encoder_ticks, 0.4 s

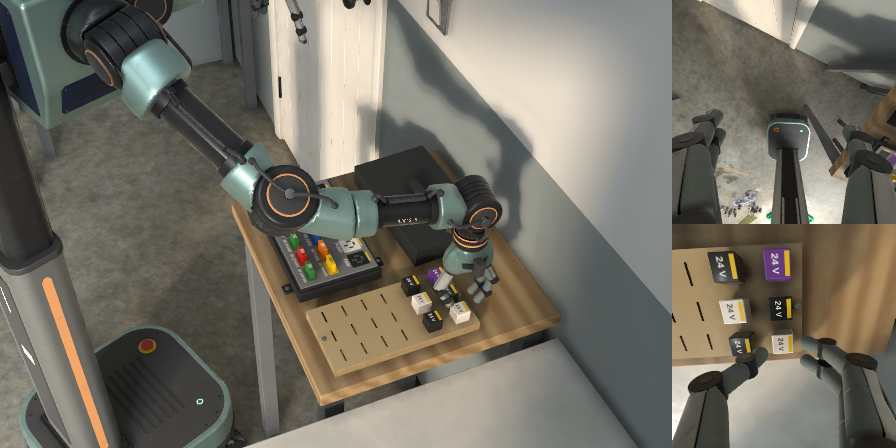R joints 13 55 56 54 -81 -6, 413 -670 58, 3 -1 -100, 93 -36 3, 34, tips 0 -26 145, 12 25 146, -12 26 146. L joints 48 -20 62 -14 -111 100, 617 69 196, 0 0 -100, 0 -100 0, 126, tips 0 75 145, 12 -74 147, -12 -74 147. Torso joints 856. Base. Camera -438 -1237 1243, 48 51 -71, 73 -68 1
2192,2676,2687,2662,1129,1974,34,0,-26,145,12,25,146,-12,26,146,2596,1825,2750,1890,786,3184,126,0,75,145,12,-74,147,-12,-74,147,856,0,0,2048

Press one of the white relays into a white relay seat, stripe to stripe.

2192,2668,2676,2657,1139,1967,34,0,-27,145,12,25,146,-12,26,146,2596,1826,2750,1891,786,3183,126,0,75,145,12,-74,147,-12,-74,147,856,0,0,2048
